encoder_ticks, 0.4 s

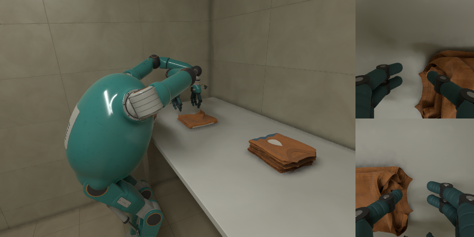R joints 133 -1 -82 61 94 -83 0, 426 253 71, 17 3 -99, 0 100 3, 37, tips 0 -28 145, 12 27 147, -12 27 146. L joints 129 70 -104 91 -73 76 -47, 566 253 70, 0 4 -100, -1 -100 -4, 37, tips 0 28 146, 12 -27 146, -12 -27 146. Torso joints 373. Base. Camera -102 -993 490, 36 87 -34, 91 -40 -5
3564,2038,1113,2740,3113,1106,2052,37,0,-28,145,12,27,147,-12,27,146,3514,2842,862,3084,1217,2916,1515,37,0,28,146,12,-27,146,-12,-27,146,373,0,0,2048

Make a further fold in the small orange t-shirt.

3564,2064,1107,2779,3122,1108,2064,45,0,-32,145,12,31,147,-12,31,146,3516,2824,864,3080,1221,2917,1529,45,0,32,146,12,-31,146,-12,-31,146,375,0,0,2048
